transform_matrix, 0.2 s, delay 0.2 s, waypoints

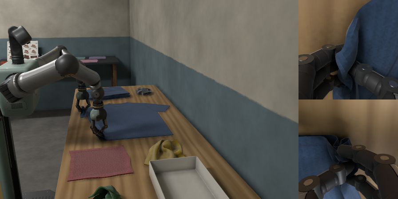R 468 -175 38, -1 0 -100, -100 0 1, 0, tips 0 -1 141, 23 -5 141, 0 14 149, -23 -3 143. L 373 303 17, -2 -1 -100, 100 0 -2, 2, tips 0 6 141, 23 -7 144, 0 -13 145, -23 -8 144. Base. Camera 439 -1655 674, 20 94 -29, 98 -21 0
right matrix: 0.000 -1.000 -0.007 0.468 -1.000 0.000 0.003 -0.175 -0.003 0.007 -1.000 0.038; gripper: 0.000; thumb: 0.000 -0.001 0.141; index: 0.023 -0.005 0.141; middle: 0.000 0.014 0.149; ring: -0.023 -0.003 0.143
left matrix: -0.003 1.000 -0.018 0.373 1.000 0.003 -0.009 0.303 -0.009 -0.018 -1.000 0.017; gripper: 0.002; thumb: 0.000 0.006 0.141; index: 0.023 -0.007 0.144; middle: 0.000 -0.013 0.145; ring: -0.023 -0.008 0.144
base: 0.000 0.000 0.000

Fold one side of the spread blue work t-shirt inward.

right matrix: 0.003 -1.000 -0.022 0.469 -1.000 -0.003 0.002 -0.176 -0.003 0.022 -1.000 0.038; thumb: 0.000 0.013 0.133; index: 0.023 -0.004 0.142; middle: 0.000 -0.005 0.141; ring: -0.023 -0.005 0.141
left matrix: -0.004 1.000 -0.017 0.377 1.000 0.003 -0.006 0.302 -0.006 -0.017 -1.000 0.032; gripper: 0.000; thumb: 0.000 0.000 0.138; index: 0.023 -0.007 0.143; middle: 0.000 -0.006 0.144; ring: -0.023 -0.007 0.144
